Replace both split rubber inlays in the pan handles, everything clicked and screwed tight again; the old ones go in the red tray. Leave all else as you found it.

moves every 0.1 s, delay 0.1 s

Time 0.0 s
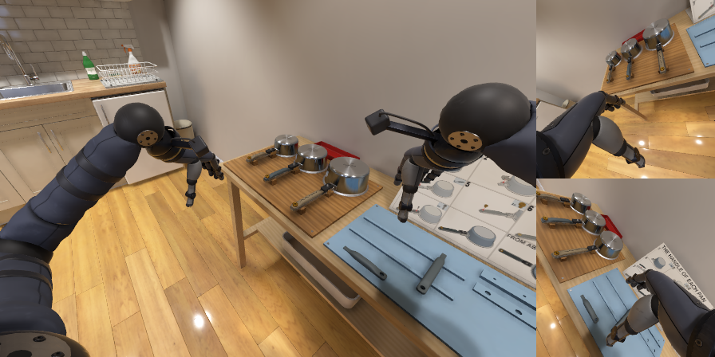C535 R568573335500600500541500591096t515488623i521606624m504606625r487607622l472604602e617548261 L463586360500600500459500409096t515512623i521394624m504394625r487393622l472396602e394584308 E524534

hold
E492500
E470501
E439502
E406504
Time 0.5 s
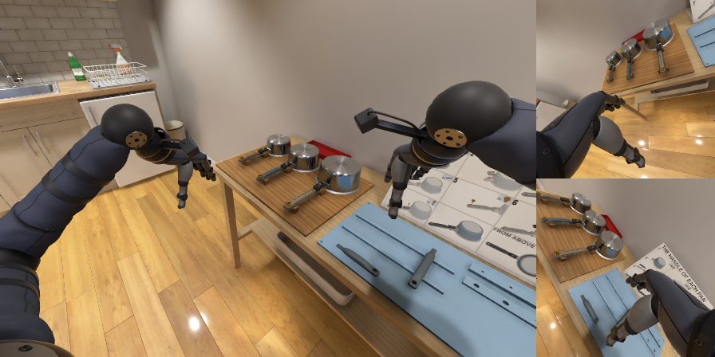C535 R561573339500600500536500593096t515488623i521606624m504606625r487607622l472604602e614548269 L455586357500600500464500407096t515512623i521394624m504394625r487393622l472396602e389584301 E521535

E378505
E359506
E350506
E353506
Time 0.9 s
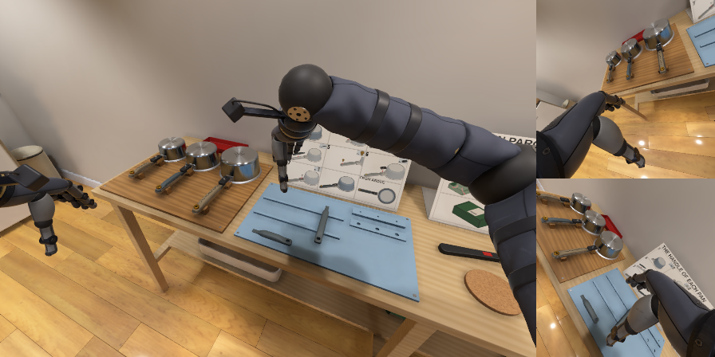C536 R498572354500600500485500599096t515488623i521606624m504606625r487607622l472604602e579548319 L397585318500600500515500401096t515512623i521394624m504394625r487393622l472396602e367583237 E491536

E367505
E392504
E426503
hold
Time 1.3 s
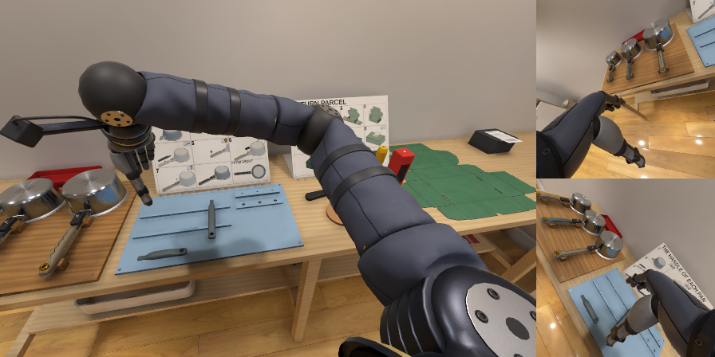C537 R432572333500600500435500576096t515488623i521606624m504606625r487607622l472604602e519547346 L365585249500600500564500424096t515512623i521394624m504394625r487393622l472396602e382583165 E460537

hold
hold
hold
hold
hold
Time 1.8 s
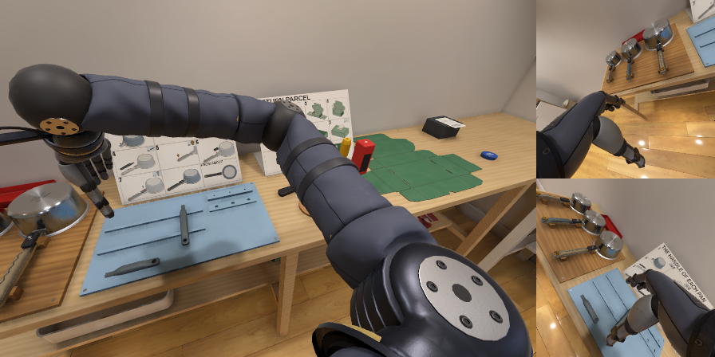C538 R422572326500600500429500570096t515488623i521606624m504606625r487607622l472604602e508547347 L363584236500600500571500430096t515512623i521394624m504394625r487393622l472396602e388582154 E454537

hold
R500498500 L500498500
R500494500e500494500 L500494500e500494500
R500487500e500487500 L500487500e500487500
R501480500e500481500 L501480500e500481500
R501475500e500477500 L501475500e499478502
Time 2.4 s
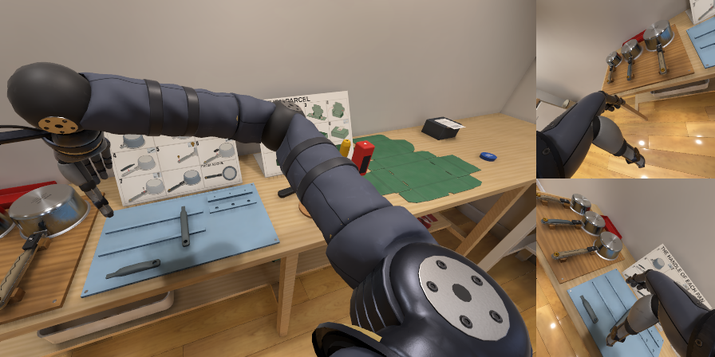C538 R422571326500600500429500570096t515488623i521606624m504606625r487607622l472604602e508547347 L363584236500600500571500430096t515512623i521394624m504394625r487393622l472396602e388582154 E454537

R500473500e500475499 L500473500e499476502
R500475500e499476499 L500475500e499477501
R500478500e500479500 L500478500e500478500
R500478500e500479500 L500478500e500478500
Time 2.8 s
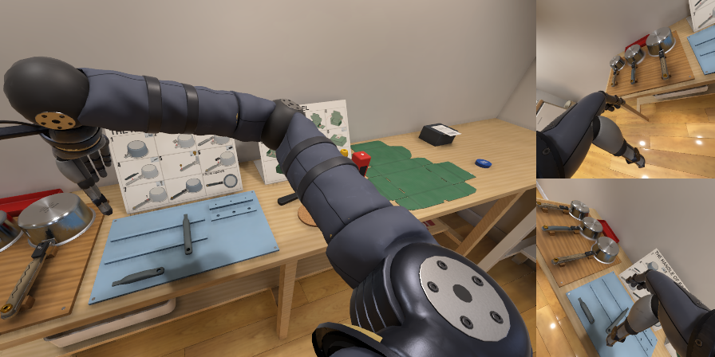C538 R422570327500600500429500570096t515488623i521606624m504606625r487607622l472604602e508546347 L363583236500600500571500430096t515512623i521394624m504394625r487393622l472396602e387582155 E454537

R500479500e500478500 L500479500e500478499
R500480500e500480500 L501481500e501480499
R500479500e500479500 L500479500e500479500
R500479500e500479500 L500478500e500479500
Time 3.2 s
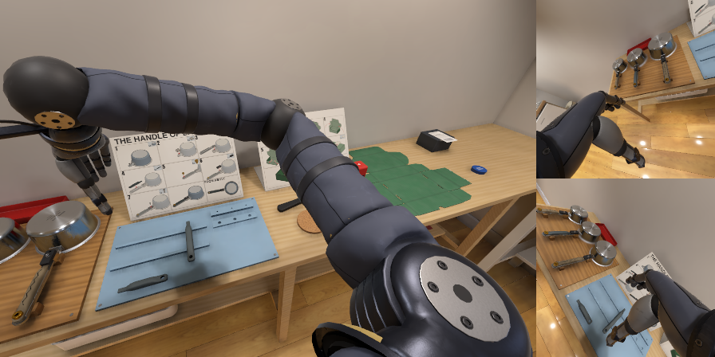C538 R422570327500600500429500570096t515488623i521606624m504606625r487607622l472604602e508546347 L363583236500600500571500430096t515512623i521394624m504394625r487393622l472396602e387582155 E454537

R500480500e500479500 L500480500e501479499
R501484500e501481501 L501485500e503480496
R501491500e501488501 L500491500e502487497
hold
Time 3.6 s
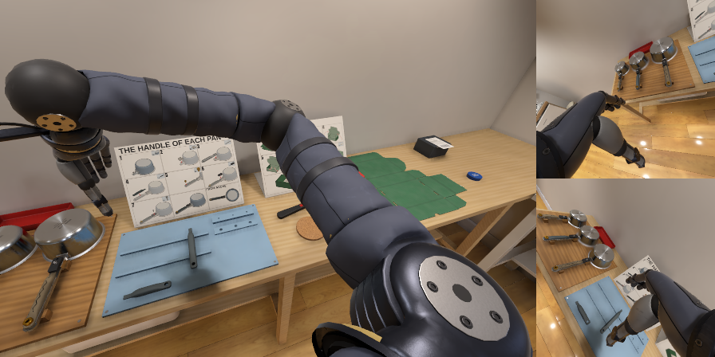C538 R422571326500600500428500570096t515488623i521606624m504606625r487607622l472604602e508547347 L363584236500600500571500430096t515512623i521394624m504394625r487393622l472396602e388582154 E454537

hold
hold
hold
hold
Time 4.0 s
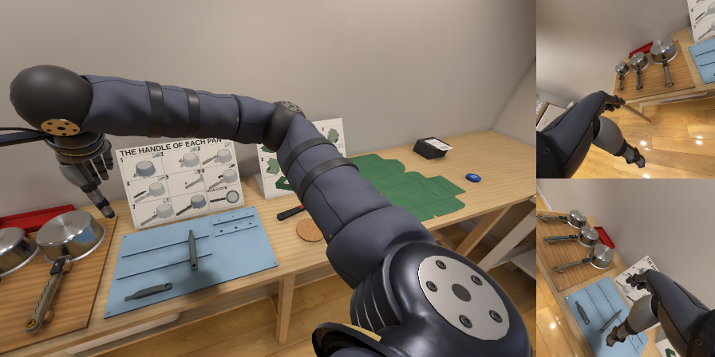C538 R423572327500600500429500570096t515488623i521606624m504606625r487607622l472604602e508547347 L363585236500600500571500430096t515512623i521394624m504394625r487393622l472396602e388583154 E454537

B500500502
B501500508
B503500518
B505500528
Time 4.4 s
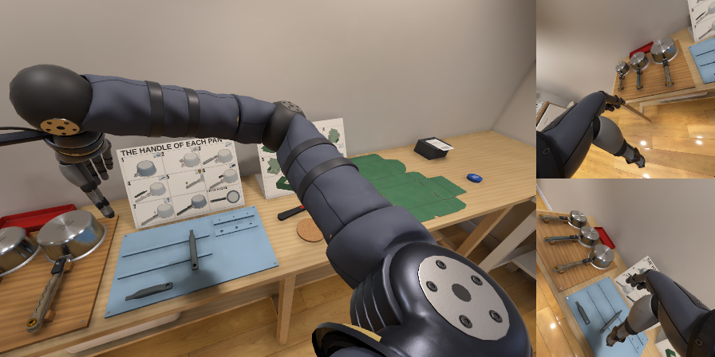C538 R422572327500600500429500570096t515488623i521606624m504606625r487607622l472604602e508547347 L363585236500600500571500430096t515512623i521394624m504394625r487393622l472396602e388583154 E454537

R498500499 L499500498 B506500536
B508500544
R499499498 B509500552
B510501560
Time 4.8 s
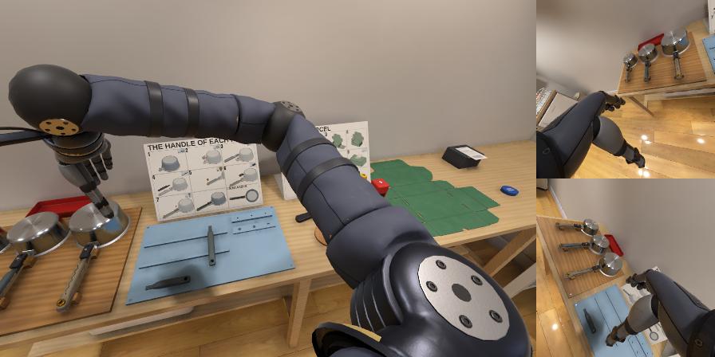C538 R422572326500600500429500570096t515488623i521606624m504606625r487607622l472604602e508547347 L363584236500600500571500430096t515512623i521394624m504394625r487393622l472396602e388582154 E454537

L500500499 B511501566
R499500499 B512501571
B513501574
B514501578
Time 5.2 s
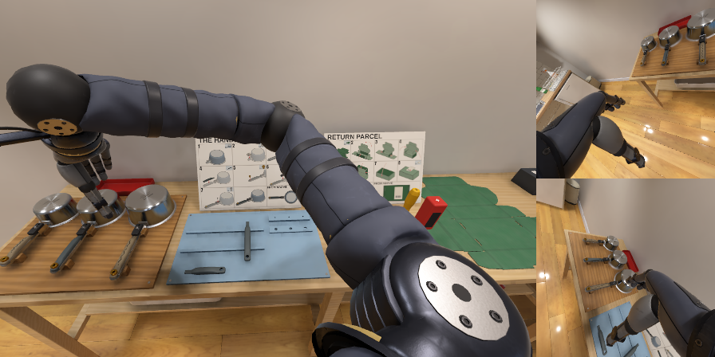C538 R422572326500600500429500570096t515488623i521606624m504606625r487607622l472604602e508547347 L363584236500600500571500430096t515512623i521394624m504394625r487393622l472396602e388582153 E454537

B514501581
B514501583
L500500499 B514501583
B514501583
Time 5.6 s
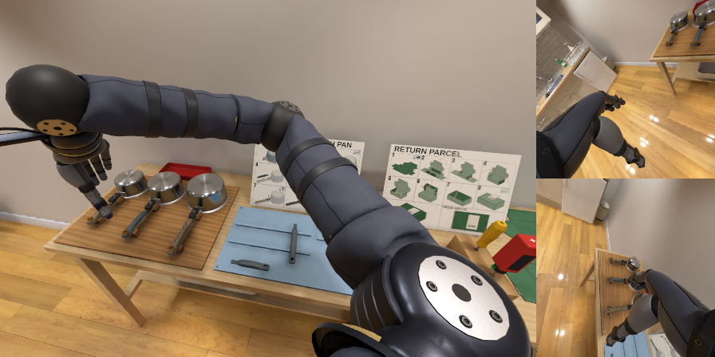C538 R422572326500600500429500570096t515488623i521606624m504606625r487607622l472604602e508547347 L363584236500600500571500430096t515512623i521394624m504394625r487393622l472396602e388582153 E454537

B514501581
B514501578
B513501574
B512501569
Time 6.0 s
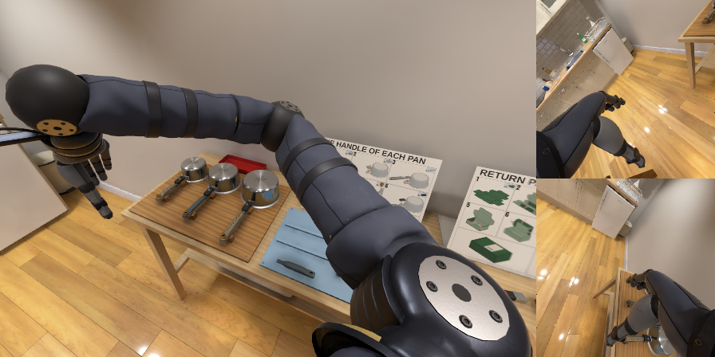C538 R422572326500600500429500570096t515488623i521606624m504606625r487607622l472604602e508547347 L363585236500600500571500430096t515512623i521394624m504394625r487393622l472396602e389582153 E454537

B511501563
B510501556
B508501549
L501499501 B507501541
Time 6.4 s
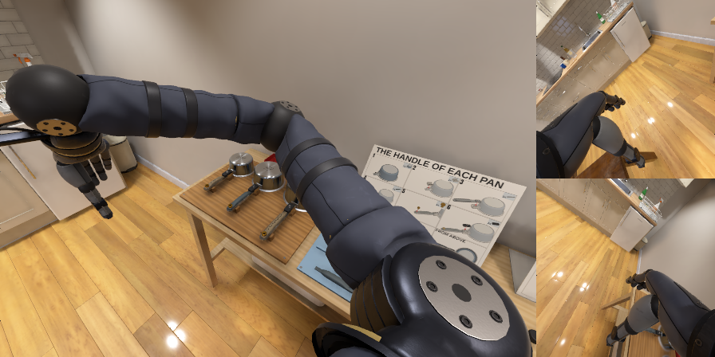C537 R422572326500600500429500570096t515488623i521606624m504606625r487607622l472604602e508547347 L363585236500600500571500430096t515512623i521394624m504394625r487393622l472396602e389582153 E454537

R502500501 B505500532
B504500523
L501500501 B502500514
R502499501 L501500502 B502500505
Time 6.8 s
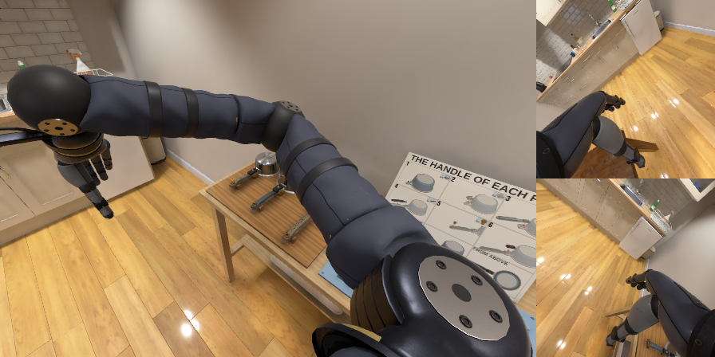C537 R422572326500600500429500570096t515488623i521606624m504606625r487607622l472604602e508547347 L363585236500600500571500430096t515512623i521394624m504394625r487393622l472396602e389582154 E454537

B504500495
B509500485
B516500474
L499500503 B523500464
